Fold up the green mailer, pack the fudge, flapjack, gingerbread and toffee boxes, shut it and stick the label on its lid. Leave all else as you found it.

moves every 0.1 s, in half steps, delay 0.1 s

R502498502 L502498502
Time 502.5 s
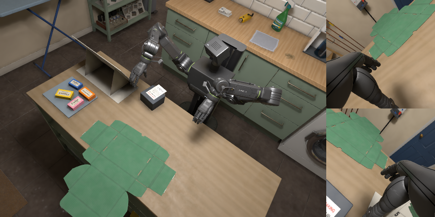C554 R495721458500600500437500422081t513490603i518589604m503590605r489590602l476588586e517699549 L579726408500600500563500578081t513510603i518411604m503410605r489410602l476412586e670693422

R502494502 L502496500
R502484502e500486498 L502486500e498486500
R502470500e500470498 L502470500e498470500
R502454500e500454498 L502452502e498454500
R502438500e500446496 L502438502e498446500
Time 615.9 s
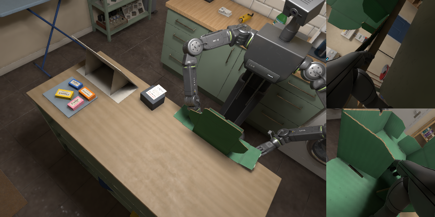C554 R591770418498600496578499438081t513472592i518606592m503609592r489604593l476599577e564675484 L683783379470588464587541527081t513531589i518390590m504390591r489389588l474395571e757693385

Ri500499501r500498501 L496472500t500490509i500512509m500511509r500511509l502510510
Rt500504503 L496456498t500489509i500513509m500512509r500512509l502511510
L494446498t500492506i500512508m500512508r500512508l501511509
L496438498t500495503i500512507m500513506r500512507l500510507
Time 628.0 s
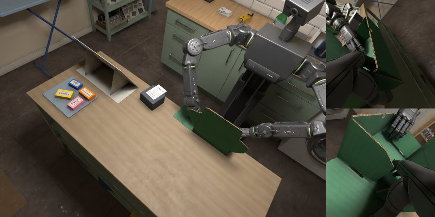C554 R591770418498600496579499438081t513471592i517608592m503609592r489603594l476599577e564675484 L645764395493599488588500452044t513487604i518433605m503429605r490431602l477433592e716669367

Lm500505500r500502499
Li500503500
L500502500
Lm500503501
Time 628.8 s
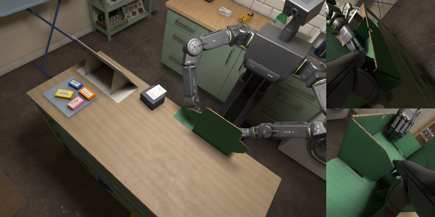C554 R591770418498600496578499438081t513471592i517608592m503609592r489603594l476599577e564675484 L645764395493599488588500452039t513487604i518436605m503435606r490433602l477433592e716669367

hold
L500500500t500495501i500505500r500505500l500506500
L502500498m500501500r500505500
L502502498i500505500r500501500
L502502498t500495500i500500499r500499500l500505500
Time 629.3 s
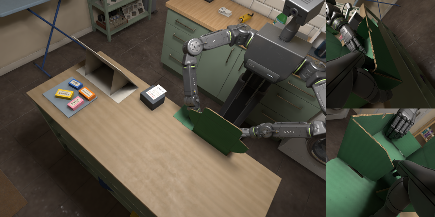C554 R591770418498600496578499438081t513471592i517608592m503609592r489603594l476599577e564675484 L645764395493599488588500452033t513483605i518439606m503436606r490436602l477438592e716669367

L502502498t500495500i500499500l500505500
Lt500495500l500501500
L502500496t500495499
Lt500495500
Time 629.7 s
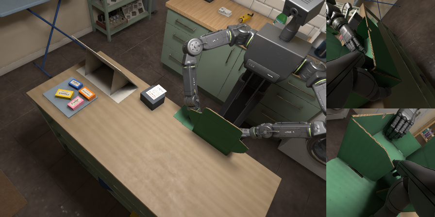C554 R591770418498600496578499438081t513471592i517608592m503609592r489603594l476599577e564675484 L645764395493599488587500452028t513477605i518438606m503436606r490435602l477439592e716669367

Lt500496500
L500496498t500497500l500501500
L500494500t500495498i500505499m500503499r500501500
L500492500t502480492i500513497m500507498r500503499
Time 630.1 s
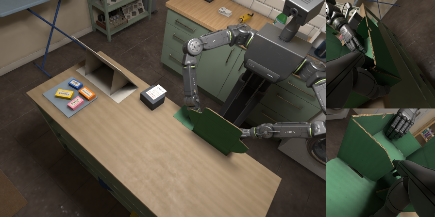C554 R591770418498600496578499438081t513471592i517608592m503609592r489603594l476599577e564675484 L646764395493599488587500452025t513474605i518438606m503436606r490435602l477438592e717668367

L498492500t504469484i499519494m501511497r500505499l500502500
L498492502t505466481i499518494m501510497r500505499l500503500
L498492502i499518494r500504500l500504500
L496490502m500508498r500504500l500504500
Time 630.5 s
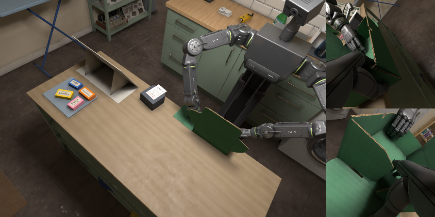C554 R591770418499600495578498438081t513471592i518608592m503609592r489603594l476599577e564675485 L646763394493599488588500452012t513468603i517446604m504442604r490440601l477440592e717667367

Lt504470483i500514495r500504500l500504500
L492492505t504472483i500512496m500505499r500504499l500502500
Lt504471483r500504499l500502500
hold
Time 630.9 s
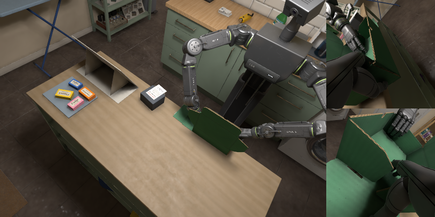C554 R591770418500600495578497438081t512471591i518608592m503609592r490603594l476599577e564676485 L647762394494599488588500452005t513466602i518450604m504447603r490444601l477442592e717666367

Ll500502500
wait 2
L494502503506506502500t503475487i500509497m500503499r500502500
L492504501512510503500t502478489i500507498m500502499
L490506499518512505500t502480490i500506498r500501500
Re505514492 L492508499520512506500t501481491i499505498m500501499r500501500e468488501
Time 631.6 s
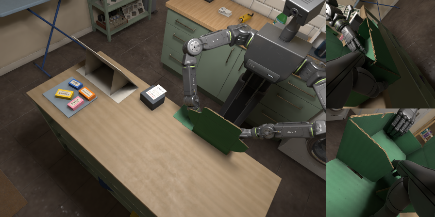C554 R591770418499600496578498438081t512471591i518608592m503609592r490603594l476599577e564675485 L647763394492599492586502449005t514466603i518450604m504447603r489444601l477443592e714664367

Re505514492 L492510499520514506500t501482492i499504499e480504500
Re505514492 L494512502520516504500t500483493r500502500e490516501
L496514504518514501500i500503499m500499500l500502500
L498518504514512501500t500483493i500502499m500500501l500501500
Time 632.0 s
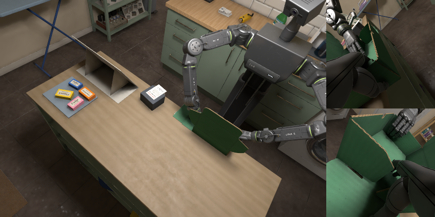C554 R590770418498600496578499438081t512471591i517607593m503609592r489603594l476599577e564675484 L646764394489599503582511443006t514467603i517450604m504447603r489446601l477444592e712665367

L496524504t500484493r500501500l500501500
L496528504t501484493r500501500l500501500
L496530504
L496532504t503482492i500505498r500501500
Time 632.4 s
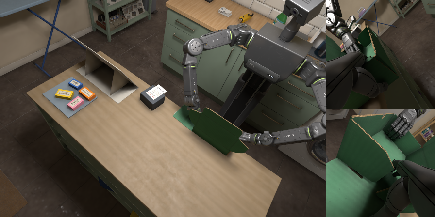C554 R590770418498600496578499438081t512471591i517607593m503609592r489603594l476599577e564675484 L646766394489599507579513440007t512467603i517450604m504447604r489447601l477444592e711667367

L496530504m500499500
Lr500501500
L498522502l500502500
L498518502r500501500
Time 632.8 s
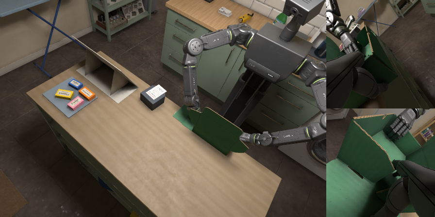C554 R591770418498600496578499438081t512471591i517608592m502609592r489603594l476599577e564675484 L646767394489599506579513440007t512468603i517451603m504446604r489448601l476445592e711667367

L498506502
L498498504r500501500
L498496504
L498496504506498500500
